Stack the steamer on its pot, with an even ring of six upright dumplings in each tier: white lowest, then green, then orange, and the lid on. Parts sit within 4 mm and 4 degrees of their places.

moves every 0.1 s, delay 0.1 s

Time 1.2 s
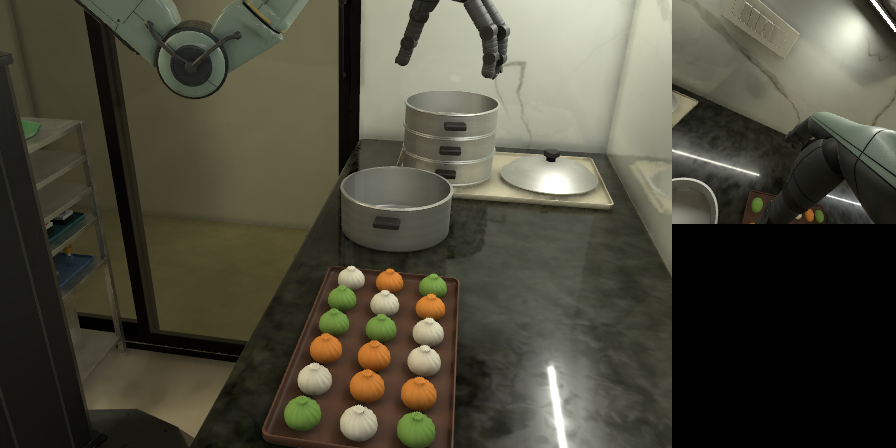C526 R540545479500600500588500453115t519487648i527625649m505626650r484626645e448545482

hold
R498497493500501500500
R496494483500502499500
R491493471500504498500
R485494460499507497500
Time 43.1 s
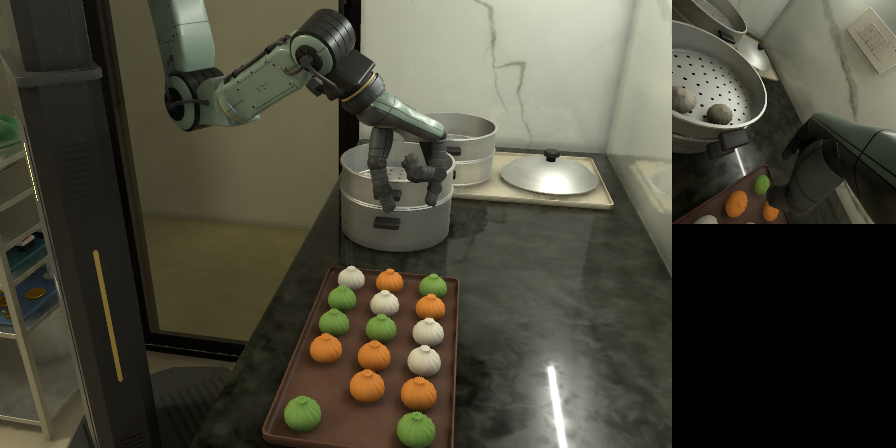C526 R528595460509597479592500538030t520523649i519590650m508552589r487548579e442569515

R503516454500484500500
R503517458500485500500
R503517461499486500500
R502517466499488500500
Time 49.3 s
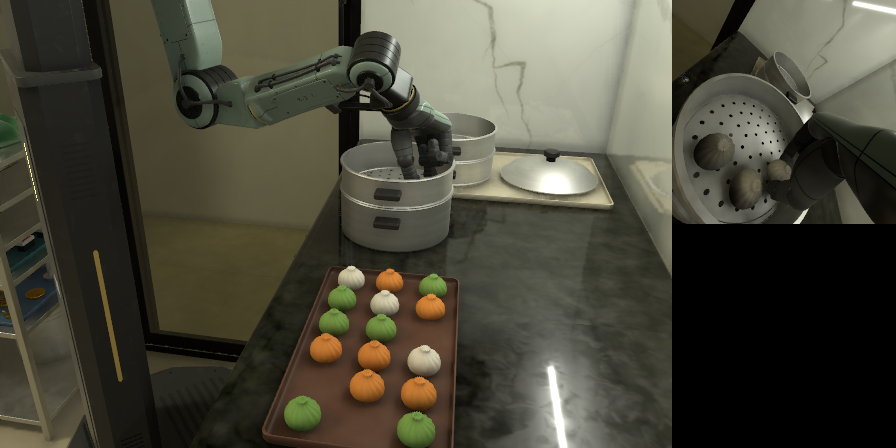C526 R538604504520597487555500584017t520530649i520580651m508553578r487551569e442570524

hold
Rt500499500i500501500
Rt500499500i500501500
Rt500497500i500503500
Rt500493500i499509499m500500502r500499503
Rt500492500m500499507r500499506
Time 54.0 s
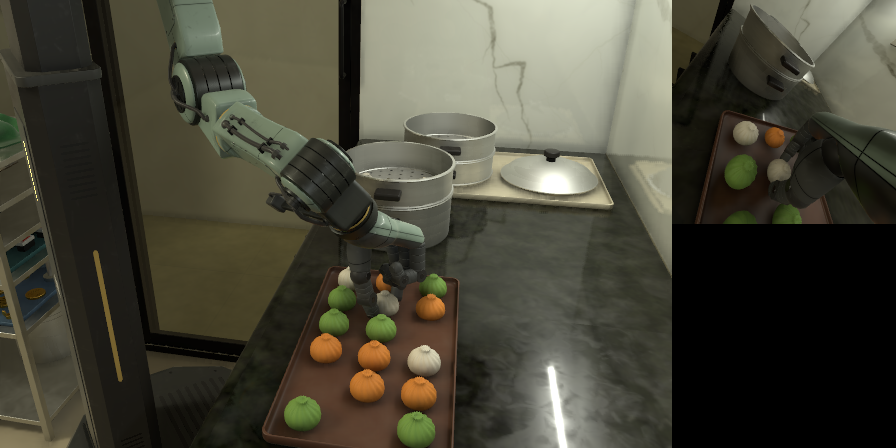C526 R517624444509599495569497573020t519528649i520583651m508552589r487549579e450559493

Rt501509499i501492499m500500496
R500494500m500500496r500500497
R500485500m500500496r500500497
R500474501
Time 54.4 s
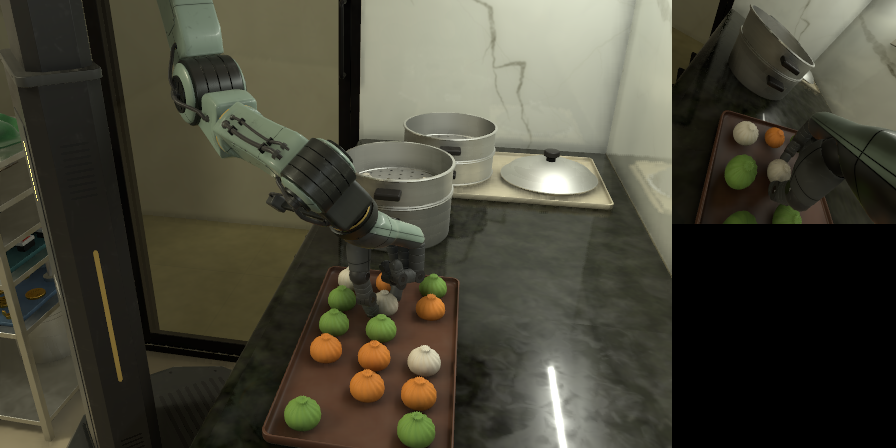C526 R518622443509599495569497573018t520530649i520582650m508552584r487549575e450559493

R503465503m500500496r500501497
R511460508
R518459515500500500500
R523463524m500501498r500501498
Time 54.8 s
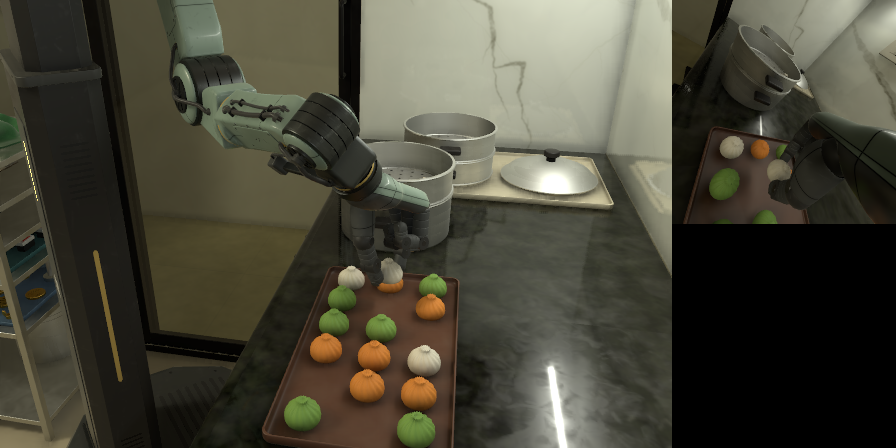C526 R521606446509599495569498573017t520531649i520581650m508553579r487550571e451560495

R523468532
R520474539
R515478543
R510482546
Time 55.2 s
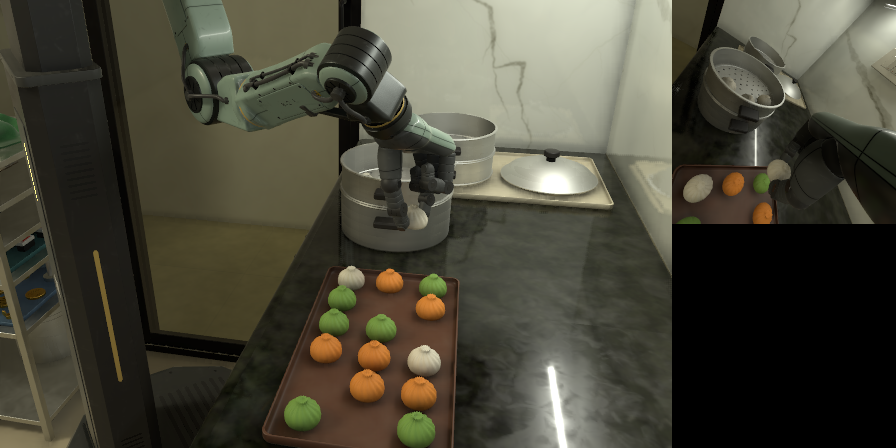C526 R530592461509599494569498573017t520531649i520581650m508554578r487550570e454562502

R505486548
R500489550
R495491550
R491494549
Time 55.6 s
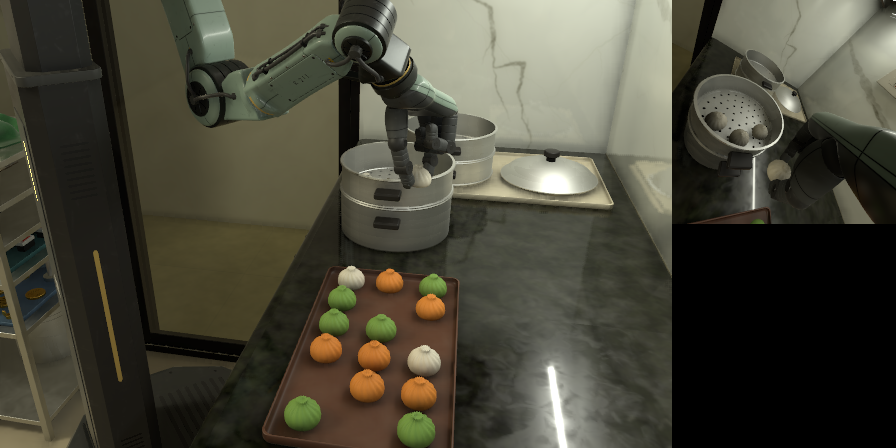C526 R531586483509599494569498573017t520531649i520581650m508554578r487550570e449566513

R488496549
R485498549
R483500548
R481502547
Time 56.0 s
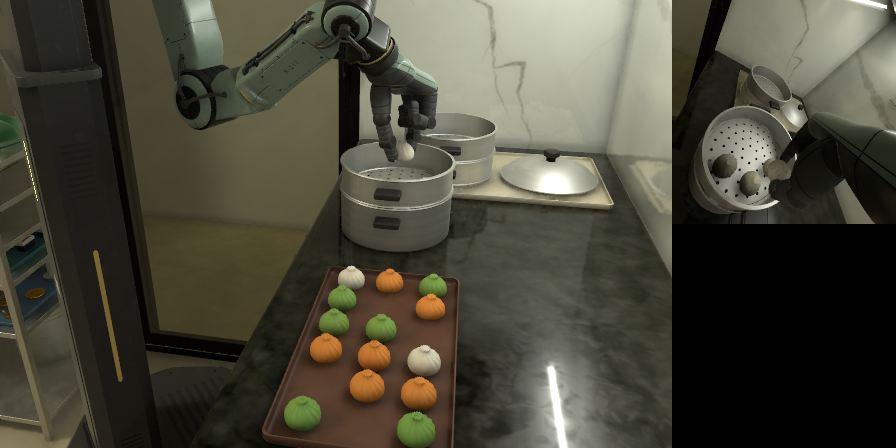C526 R525585505509599494569498573017t520531649i520581650m508553578r487550570e439571525

R479505544
R481510535
R486512525
R493508513
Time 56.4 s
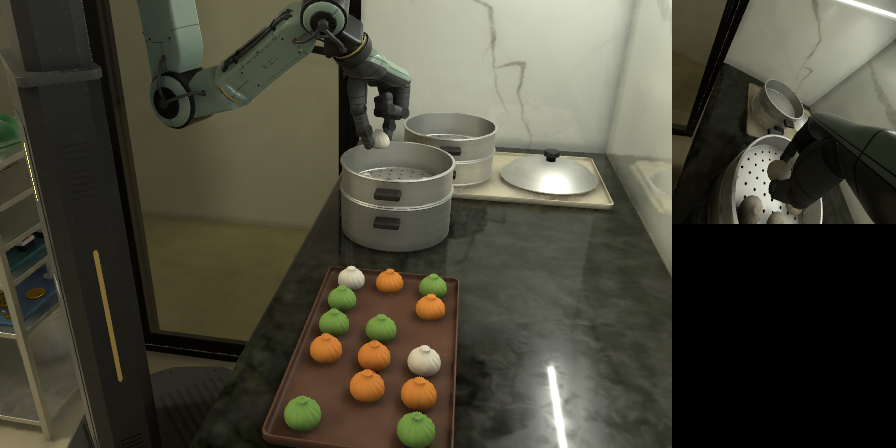C526 R517588522509599494569498573017t520531649i520581650m508553578r487550570e426572534

R498503503
hold
hold
R500511500
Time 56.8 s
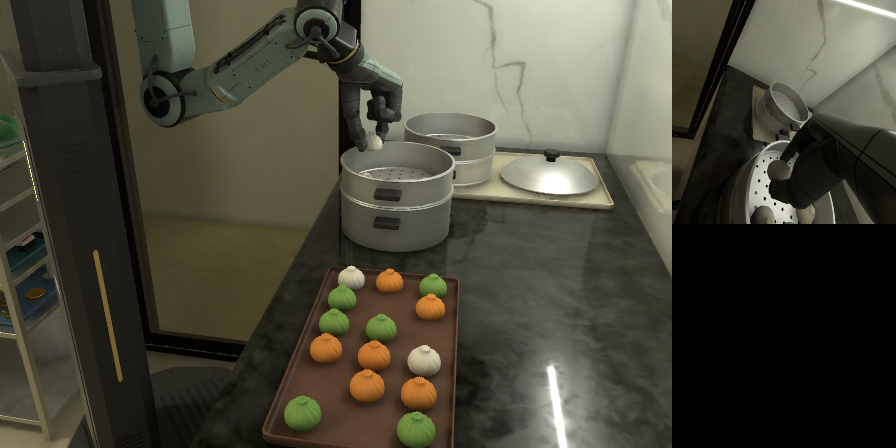C526 R516589524509599495569498573017t520531649i520581650m508553578r487550570e425572535

R500521501
R500526501
R500526500
R500521500
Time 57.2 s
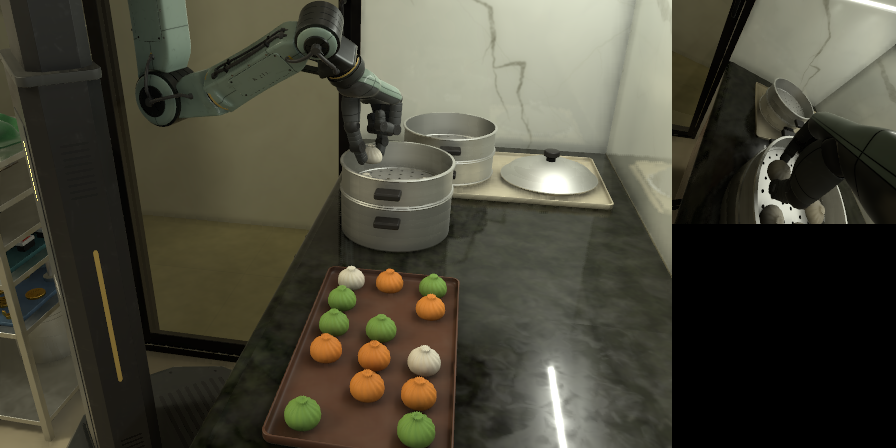C526 R516598524509600495569498573017t520531649i520581650m508553578r487550570e421572536

R500513500
R500506500
hold
hold
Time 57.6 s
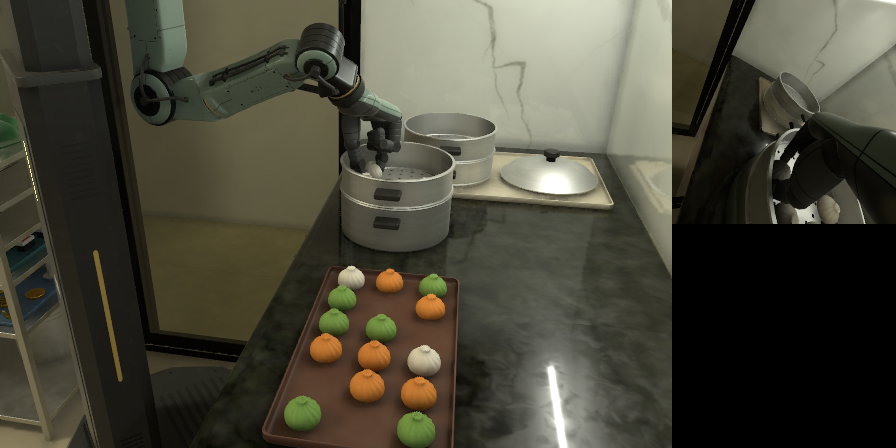C526 R516604524509599495569498573017t520531649i520580650m508553578r487550570e420572537

R500500500t500505499i501495499
Rt500502500i500498500
Rt500499500i500501500
hold
Rt500499500i500501500
Rt500499500i500501500
Rt500497500i499503500
Rt500493499i499507499m500499503r500499503
Rt500493500i499507500m500499507r500499506
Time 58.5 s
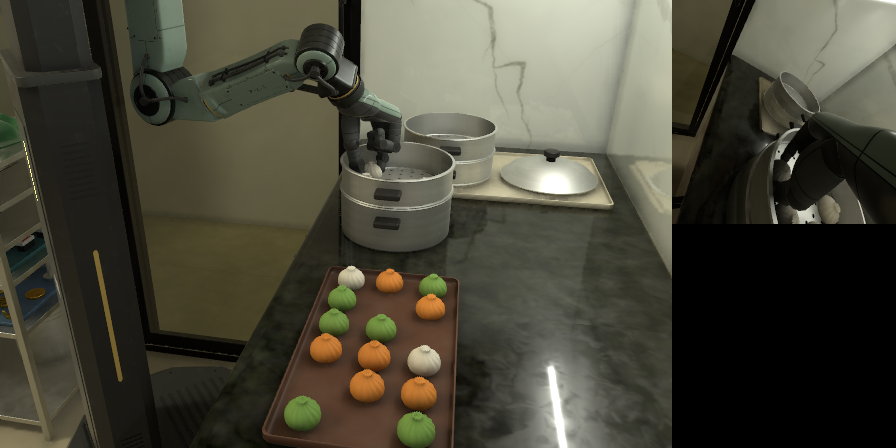C526 R516604524509599495569498573023t520527649i519585650m508553578r487550570e419572537

Ri500505500m500499508r500499507
Rt500499500m500500507r500499506
Rm499500505r500499504
R500498500
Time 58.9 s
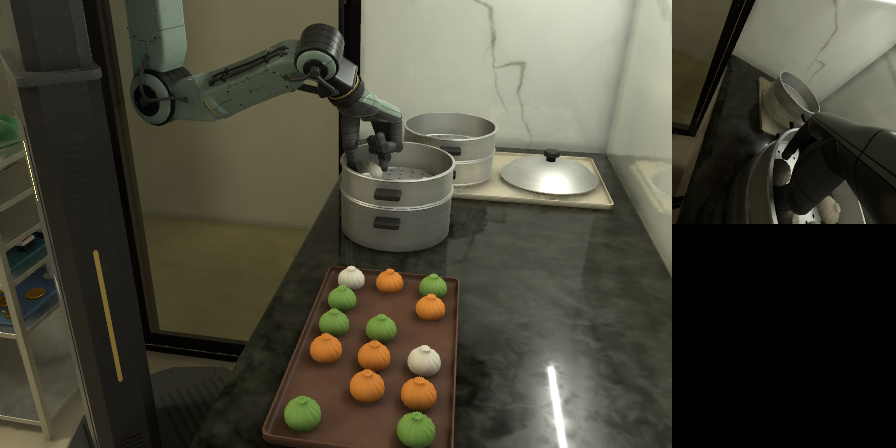C526 R516604524509599495569498573030t520523649i519590650m508552588r487548578e419572537

R500488500
R500476499i500499500m500500501r500500501
R502466493
R505464484500501500500
